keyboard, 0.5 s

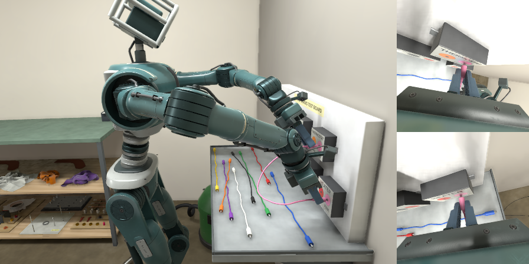R 318 402 653, 51 86 10, -4 14 -99, 11. L 321 273 743, 50 76 -41, -2 -47 -88, 11. Base. Camera 507, -1 29 96, 100 4 0

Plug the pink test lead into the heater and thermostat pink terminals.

R> d22 r1 s2 l1 x11 L> d22 r1 w2 l1 x11
